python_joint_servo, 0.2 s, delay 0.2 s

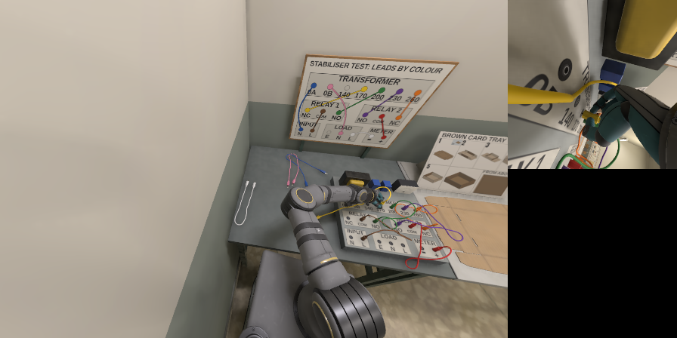R joints -32 95 -70 91 -118 -9 147, 525 -296 58, -25 -78 -57, 95 -31 0, 1, tips 13 30 91, 15 50 92, 5 38 53. Torso joints 596. Base. Camera 13 179 763, 62 17 -77, 26 -97 0
arm.servo_j([-0.563, 1.654, -1.221, 1.580, -2.051, -0.152, 2.573])
arm.gripper.move(0.001)
arm.move_thumb(0.013, 0.030, 0.091)
arm.move_index(0.015, 0.050, 0.092)
arm.move_middle(0.005, 0.038, 0.053)
torso.move(0.596)
base.move(0.000, 0.000, 0.000)

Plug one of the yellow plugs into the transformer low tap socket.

arm.servo_j([-0.565, 1.654, -1.217, 1.582, -2.048, -0.153, 2.572])
arm.gripper.move(0.000)
arm.move_thumb(0.015, 0.037, 0.087)
arm.move_index(0.017, 0.043, 0.088)
